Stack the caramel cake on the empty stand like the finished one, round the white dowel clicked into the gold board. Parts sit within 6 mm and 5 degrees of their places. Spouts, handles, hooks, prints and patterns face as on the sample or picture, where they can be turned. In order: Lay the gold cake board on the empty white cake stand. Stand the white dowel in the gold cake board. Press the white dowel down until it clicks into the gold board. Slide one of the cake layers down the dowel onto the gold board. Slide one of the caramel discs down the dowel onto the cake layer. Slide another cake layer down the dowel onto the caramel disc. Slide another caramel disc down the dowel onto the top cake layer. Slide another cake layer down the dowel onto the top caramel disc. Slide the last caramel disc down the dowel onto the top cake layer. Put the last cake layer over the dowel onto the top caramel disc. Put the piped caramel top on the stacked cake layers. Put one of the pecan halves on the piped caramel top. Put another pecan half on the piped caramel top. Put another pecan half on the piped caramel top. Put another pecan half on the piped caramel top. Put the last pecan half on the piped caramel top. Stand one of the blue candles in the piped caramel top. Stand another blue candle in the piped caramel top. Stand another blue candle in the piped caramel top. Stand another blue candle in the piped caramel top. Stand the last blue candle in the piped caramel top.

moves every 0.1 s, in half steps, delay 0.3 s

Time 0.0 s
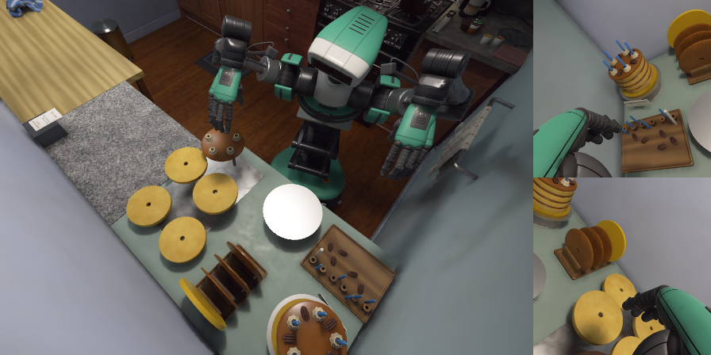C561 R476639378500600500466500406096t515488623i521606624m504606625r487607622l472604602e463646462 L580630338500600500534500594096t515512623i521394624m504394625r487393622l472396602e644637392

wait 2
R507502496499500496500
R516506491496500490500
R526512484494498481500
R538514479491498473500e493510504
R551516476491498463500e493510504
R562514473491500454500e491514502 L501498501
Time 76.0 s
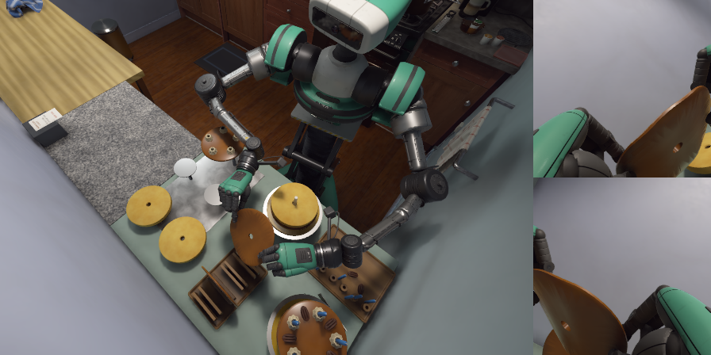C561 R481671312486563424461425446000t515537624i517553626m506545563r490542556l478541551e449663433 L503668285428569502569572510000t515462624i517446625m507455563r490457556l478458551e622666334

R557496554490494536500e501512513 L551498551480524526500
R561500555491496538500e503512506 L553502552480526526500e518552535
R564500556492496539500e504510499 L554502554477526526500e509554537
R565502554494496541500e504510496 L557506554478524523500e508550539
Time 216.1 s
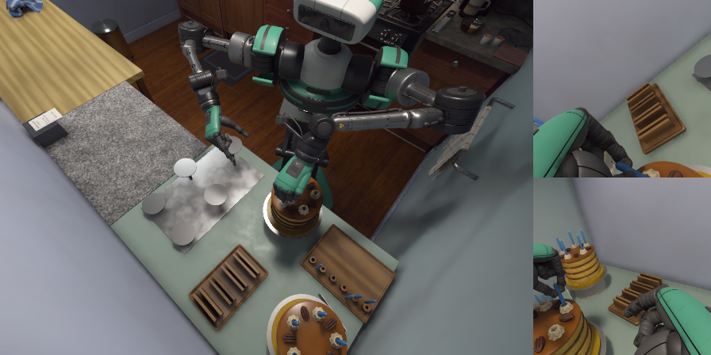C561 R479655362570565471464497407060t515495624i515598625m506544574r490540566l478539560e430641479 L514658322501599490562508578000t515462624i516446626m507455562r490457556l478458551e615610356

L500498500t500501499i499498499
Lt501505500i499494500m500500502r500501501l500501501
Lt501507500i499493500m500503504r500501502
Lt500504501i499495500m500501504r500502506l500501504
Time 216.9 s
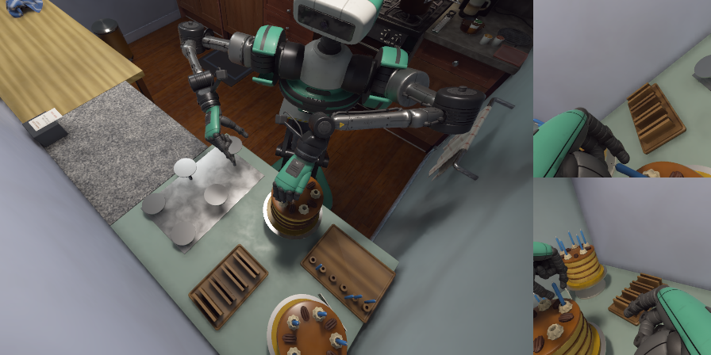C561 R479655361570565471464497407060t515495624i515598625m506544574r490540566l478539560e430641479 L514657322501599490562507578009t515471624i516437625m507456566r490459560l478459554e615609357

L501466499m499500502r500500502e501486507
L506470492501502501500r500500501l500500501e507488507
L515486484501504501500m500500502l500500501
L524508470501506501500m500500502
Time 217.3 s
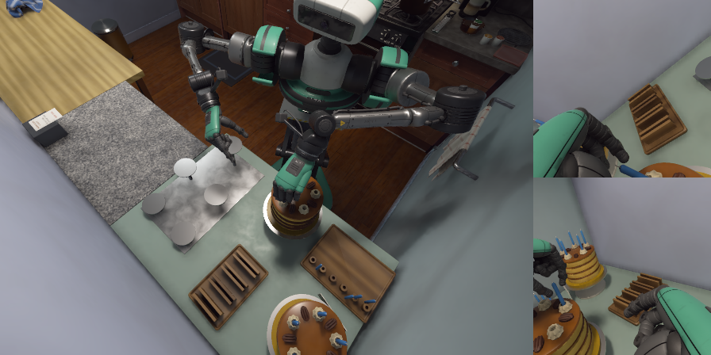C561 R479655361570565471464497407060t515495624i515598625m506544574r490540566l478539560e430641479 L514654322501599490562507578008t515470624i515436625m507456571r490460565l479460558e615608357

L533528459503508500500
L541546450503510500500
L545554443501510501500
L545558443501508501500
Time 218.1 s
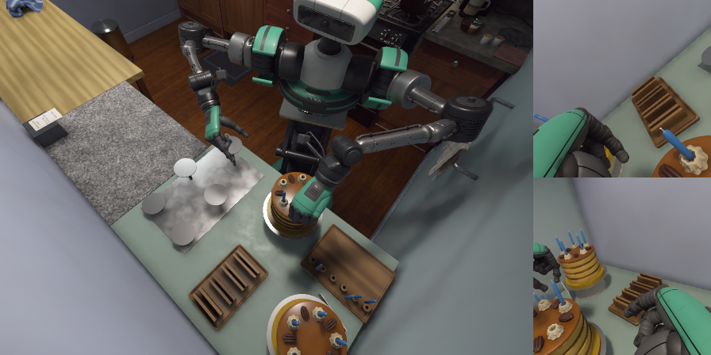C561 R479655361570565471464497407060t515495624i515598625m506544574r490540566l478539560e430641479 L527664306499600492569506572008t515470624i515436625m506456574r490460566l479461559e626619355

L550576436500512503500
L548582437500512503500
L545580443501512501500
L536564456501510501500
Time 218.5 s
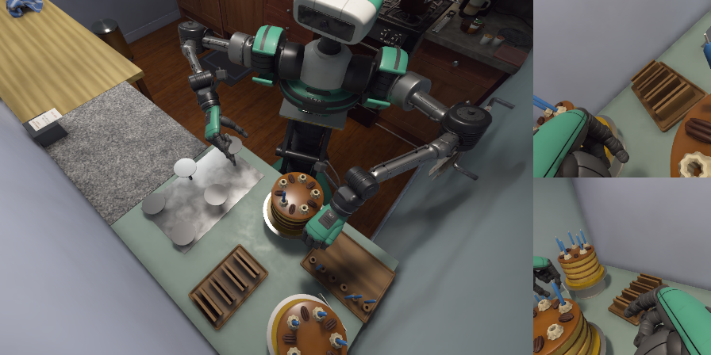C561 R479655362570565471464497407060t515495624i515598625m506544574r490540566l478539560e430641479 L536678294497600494574506567008t515470624i515436625m506456574r490460566l479461559e630628355

L523542471501508501500
L511520488
L503506497
L500500500
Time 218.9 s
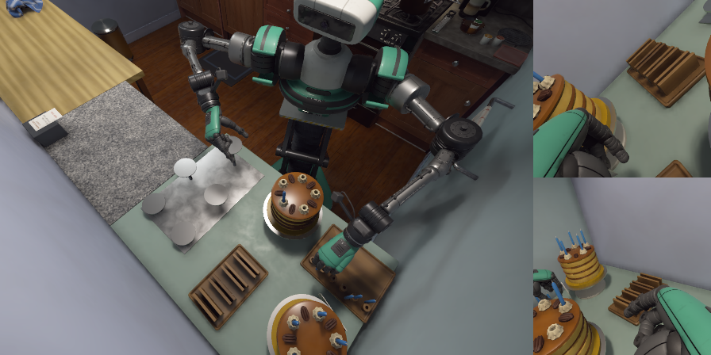C561 R479655361570565471464497407060t515495624i515598625m506544574r490540566l478539560e430641479 L545693283495600495579507561008t515470624i515436625m506456574r490460566l479461559e631637354

hold
hold
L500508500499500501500
L500520500e500500500
L501534501
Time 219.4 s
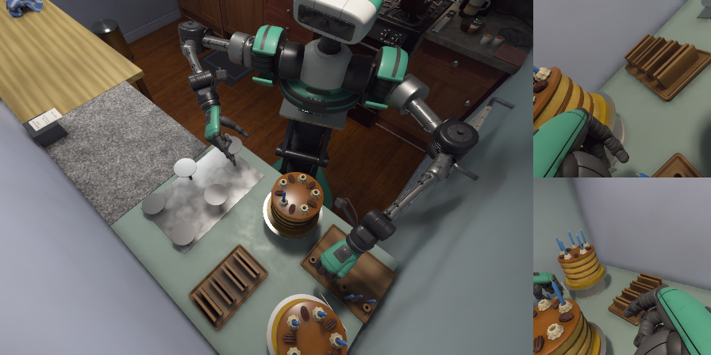C561 R479655361570565471464497407060t515495624i515598625m506544574r490540566l478539560e430641479 L546694282495600495580507560008t515470624i515436625m506456574r490460566l479461559e631638354

L500540500t500498500i500502500
L500538500t500495500i500505500
L500526500
L499512501t500495500i500505500
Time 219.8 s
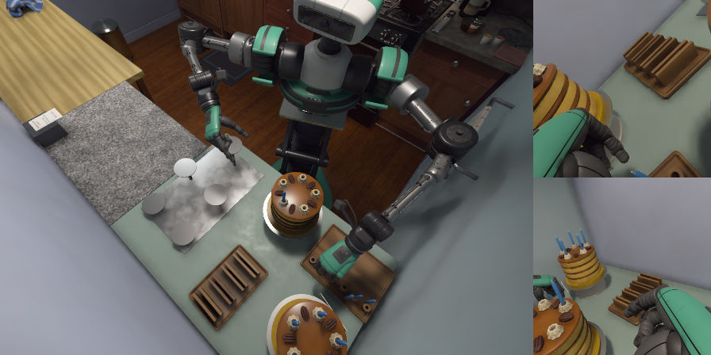C561 R479655361570565471464497407060t515495624i515598625m506544574r490540566l478539560e430641479 L546699282495600495580507560008t515470624i515436625m506456574r490460566l479461559e630639353

Lt500495500i501505500
Li501505500
Lt500499500i500503500
L501500501t501495498i501506498m500500499r500500499
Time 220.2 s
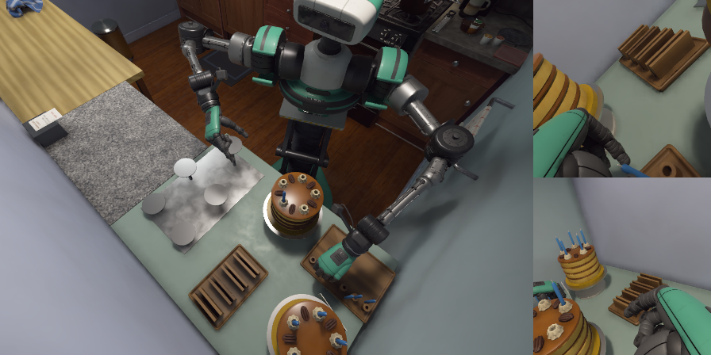C561 R479655361570565471464497407060t515495624i515598625m506544574r490540566l478539560e430641479 L546704282495600495580507560000t515464624i516442626m506456574r490460566l479461559e630641353

Lt501490496i501510496m500500497r500500497l500500498
L500492500t501487495i502512495l501500497
L500480500m500500497r500500497
L500462500t502489497i502510497m500500497r500500497l501499498
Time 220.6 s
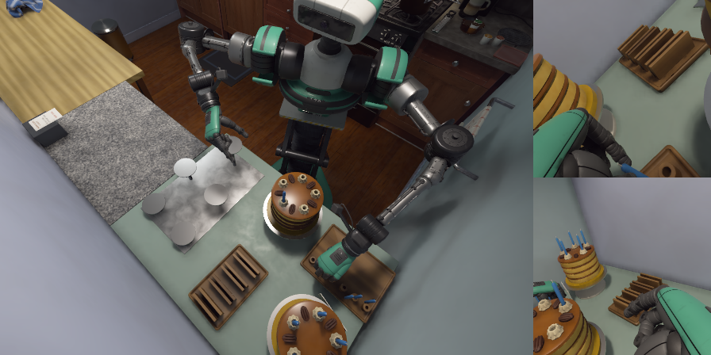C561 R479655361570565471464497407060t515495624i515598625m506544574r490540566l478539560e430641479 L546704283495600495580507560000t515463625i516444626m506456573r490460565l479461559e630641353

L500448503t502493498i501506498m500500497r500500497l501500498
L499430514t502495499i501505499m500500497r500500497l500500498
L500418527500502500500m500500497r500499498l500500498e521460511
L498408545500504500500i501506498
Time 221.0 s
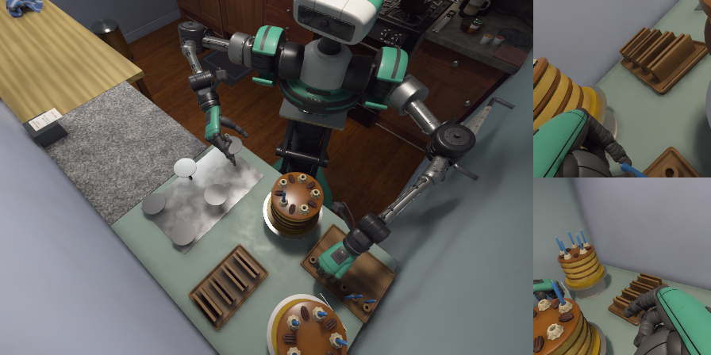C561 R479655361570565471464497407060t515495624i515598625m506544574r490540566l478539560e430641479 L546699283495600495580507560000t515462624i516444626m506456569r490460561l479460556e631638354

L497404559500506500500l500499499
L494406570500506500500t501493498r499499500
L495410575501506499500t501491497i501507497r499499499
L493416576t501490497i501508497m500500499l500500499e522460521
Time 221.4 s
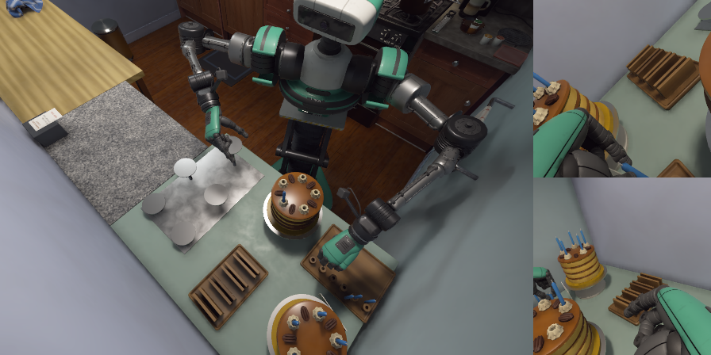C561 R479655361570565471464497407060t515495624i515598625m506544574r490540566l478539560e430641479 L545682289494600494581508558000t515463624i516444626m506456566r490459559l479460554e636630357

L492422575501504499500t501489497i501509497m500499498r500499498l500499499
L492434569500504500500t502489496i502511496l500499498
L493448561500504500500t502488496i502512496m500499498r500499498
L494458554503504500500m500500498
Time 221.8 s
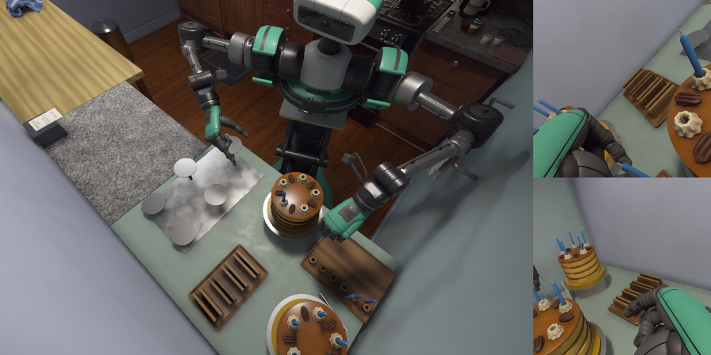C561 R479655361570565471464497407060t515495624i515598625m506544574r490540566l478539560e430641479 L544664305495600494583508556000t515462624i516444625m506456566r490458558l478459553e641623361

L493462552503504500500r500499499
L492468553501504499500t502490497i501511496
L489474556500506500500t502494498i501507497
L489484550t502495499i501505498m500500501r500500501l501501501e504488507
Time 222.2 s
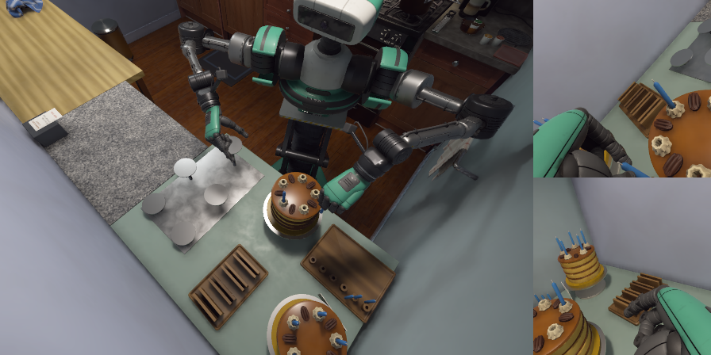C561 R479655361570565471464497407060t515495624i515598625m506544574r490540566l478539560e430641479 L542653317494600495584508553000t515462624i516444626m506455563r490457556l478458551e644620364

L493494536500504500500m500501502r500501502e504488507
L496502520m500501503l501501502
L498502507t501494498
hold
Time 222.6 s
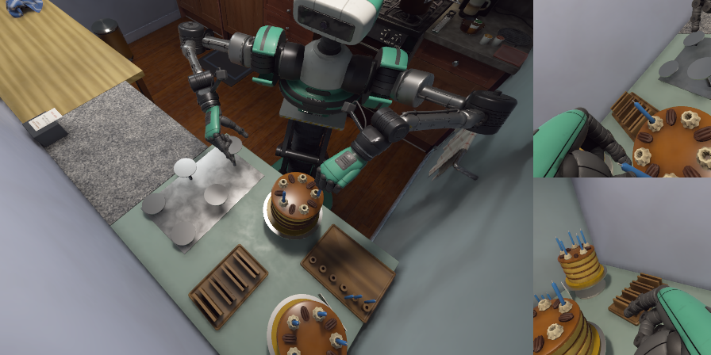C561 R479655362570565471464497407060t515495624i515598625m506544574r490540566l478539560e430641479 L540649328494600494586508551000t515463624i516444625m506455563r490457557l478459551e645617365

hold
L501502499506500497500
L500506497507500496500
L500510497504500496500
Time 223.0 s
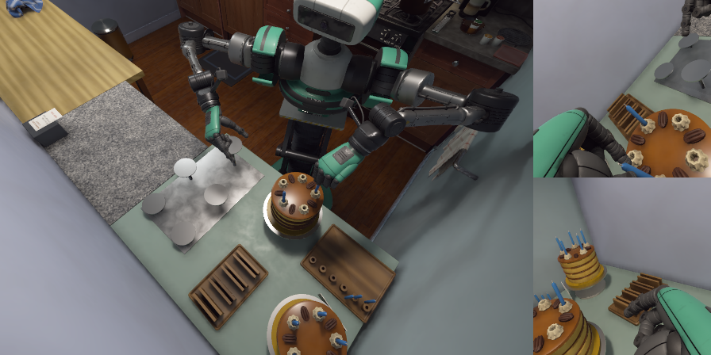C561 R479655361570565471464497407060t515495624i515598625m506544574r490540566l478539560e430641479 L540649329495600495586508550000t515463624i516444625m506456566r490458558l479459553e645617365

L500512497
L500514500
L501514501
L501512501
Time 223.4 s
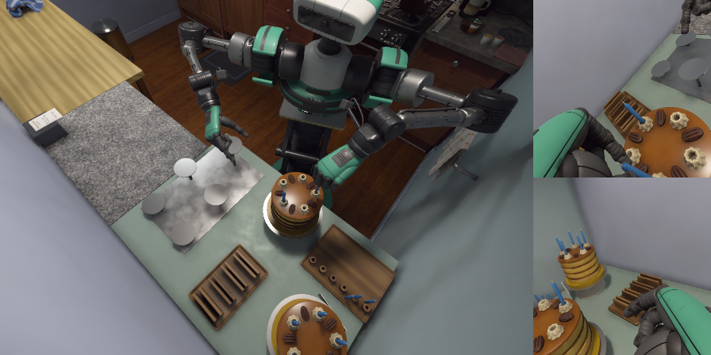C561 R479655361570565471464497407060t515495624i515598625m506544574r490540566l478539560e430641479 L540651329497600498586504550000t515463624i516444625m506456566r490458558l479459553e644618364

L500510500
Lt501493498i501507498
Lt501492498i501508498m500500499
L500506500t501491497i501509497m500499498r500499499l500499499
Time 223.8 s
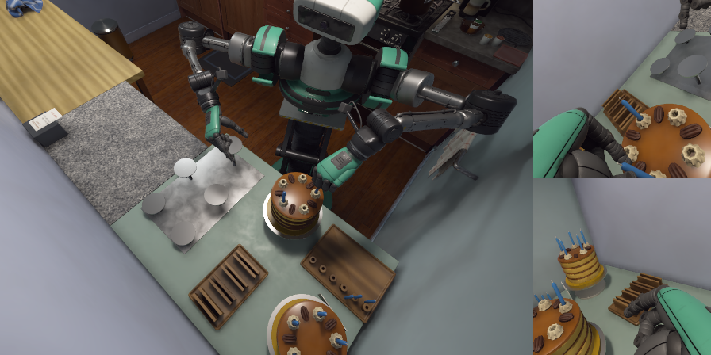C561 R479655362570565471464497407060t515495624i515598625m506544574r490540566l478539560e430641479 L540653329497600498586504550000t515462624i516444625m506456566r490458558l479459553e644618364

Lt502490497i502511496r500499498
Lt502486495i503515494
Lt503477490i504523489
L500506500t504472487i505527486
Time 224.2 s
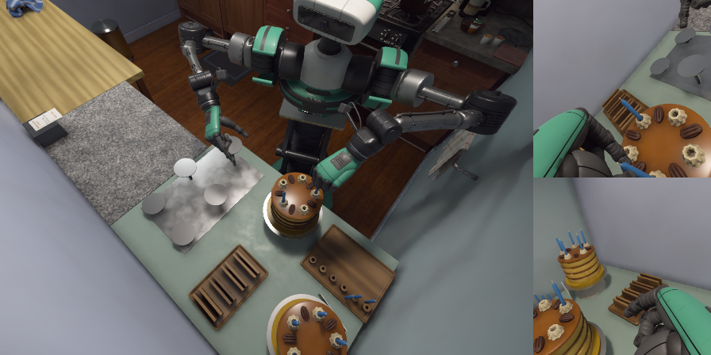C561 R479655362570565471464497407060t515495624i515598625m506544574r490540566l478539560e430641479 L540653329497600498586504550000t515462624i516444626m506455565r490457558l478459552e644618364

L500512500i505528486m500500499l500500499
L501518501
L501522501
L501524501501500499500
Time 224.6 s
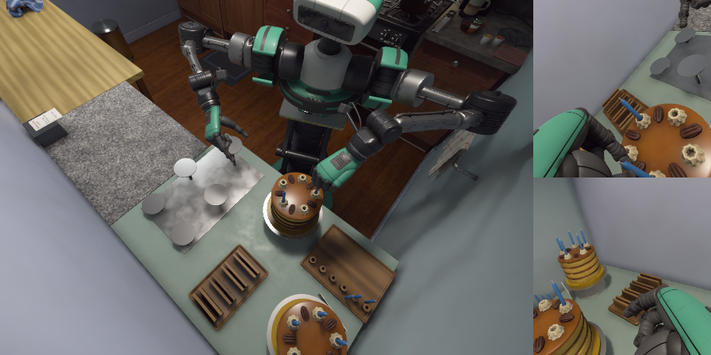C561 R479655362570565471464497407060t515495624i515598625m506544574r490540566l478539560e430641479 L540653329497600498586504550000t515461624i517445625m506455564r490457557l478458552e644619364

L501526499
L501528499
L501524499
L501516499
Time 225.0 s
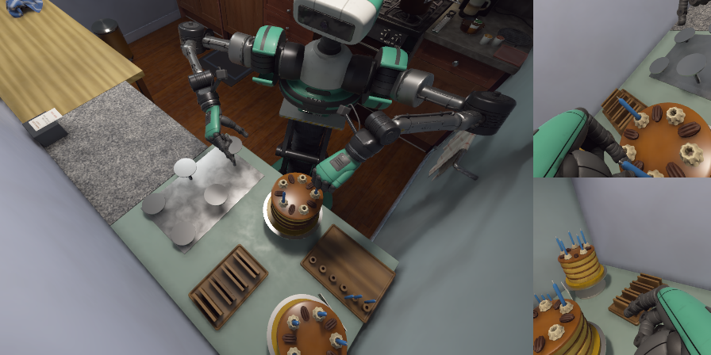C561 R479655362570565471464497407060t515495624i515598625m506544574r490540566l478539560e430641479 L540655329496600497586505550000t515460623i516446625m506455563r490457556l478458551e644620364

L501504499
L503496500t504479491i504520490
L503494500t501493498i501507498
Lt500501500i500499500
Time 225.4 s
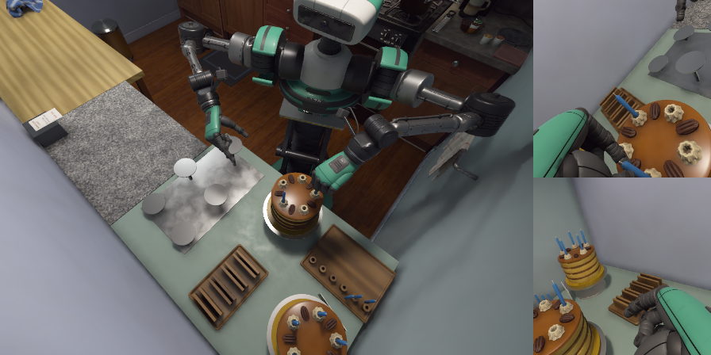C561 R479655362570565471464497407060t515495624i515598625m506544574r490540566l478539560e430641479 L540657329496600498586504550000t515460623i516446625m506455563r490457556l478458551e644620364

L500496500t500501500i500499500
L500498500t500501499i500499499
Lt500502499i500499499
Lt500505500i499495500m500500502r500501501l500501501
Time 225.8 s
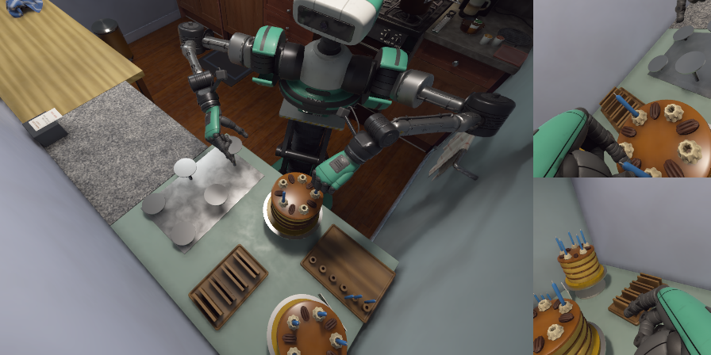C561 R479655361570565471464497407060t515495624i515598625m506544574r490540566l478539560e430641479 L540656329497600498586504550000t514462624i516444626m506455563r490457556l478458551e644620364

Lt501507500i499492500m500499504r500502504l500500503
Lt501505501i499494501m500501506r500501503l500501503
Lm500501503r500501507l501502506
L500490500m500502505
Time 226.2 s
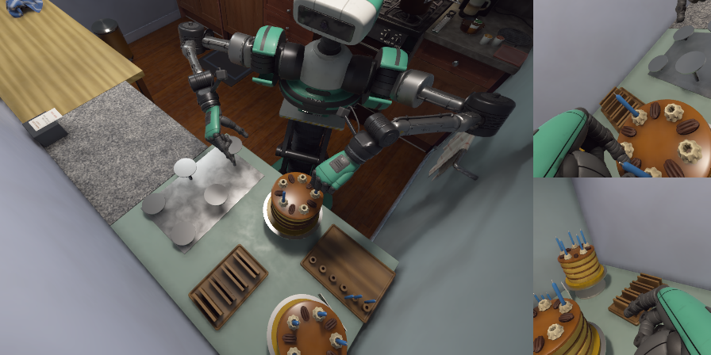C561 R479655361570565471464497407060t515495624i515598625m506544574r490540566l478539560e430641479 L540656329497600498586504550003t514466623i516441625m506455564r490458557l478459552e644620364

L500478500l500500503
L501468499m500500505r500500502l500500502
L502462496500498500500m500500502r500500502e494484503
L507480481500494497500m500500502e497486503
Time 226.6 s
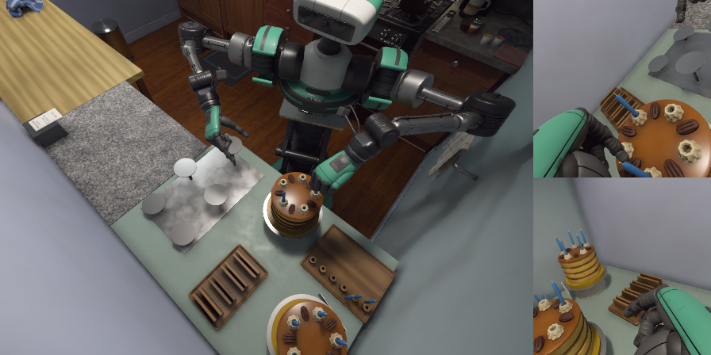C561 R479655361570565471464497407060t515495624i515598625m506544574r490540566l478539560e430641479 L540655329497600498586504550009t515470624i515436626m506457570r490459564l478461558e644619364

L512510462500490497500l501500501
L521536440500488500500
L529550425500486500500
L534558415499486501500
